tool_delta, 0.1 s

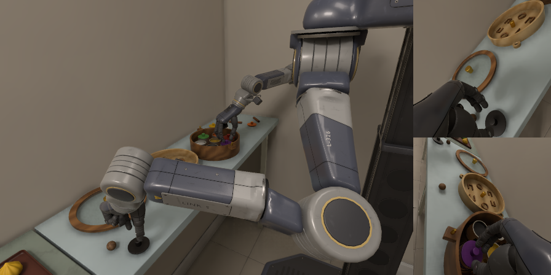R 65 380 880, -2 100 1, -95 -1 -31, 20, tips 15 29 124, 24 66 126, 6 63 125, -10 42 57, -22 41 52. L -184 392 403, 0 100 0, 60 0 -80, 32, tips 15 -23 125, 23 -70 126, 7 -70 125, -10 -40 66, -21 -39 59. Base. Camera 448, -2 39 92, 100 5 0

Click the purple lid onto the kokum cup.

R468489483499500503514t500494500i500506500m500508500r500499505l501498506 L500500500500500500501t500500500i500500500m500500500r500500500l500500500 B500500500
